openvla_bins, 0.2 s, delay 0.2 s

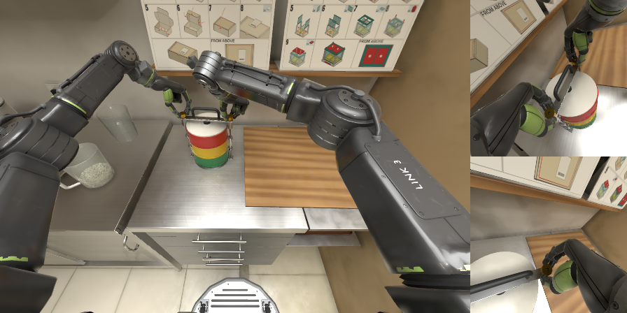R -19 -147 592, -13 58 80, 73 -49 48, 17, tips 14 30 124, 24 62 125, 6 63 125, -10 42 57, -22 42 51. L -195 -161 601, 13 78 61, -72 50 -49, 16, tips 16 -32 124, 23 -62 124, 6 -64 124, -10 -41 57, -22 -41 52. Base. Head 0 46. Camera 547, 0 -69 -72

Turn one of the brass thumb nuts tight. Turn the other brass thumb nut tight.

128 128 128 128 128 128 6 128 129 128 128 127 128 128 128 128 128 128 128 128 128 128 128 128 128 128 128 128 3 128 129 128 128 128 128 128 128 128 128 128 128 128 128 128 128 128 128 128 128
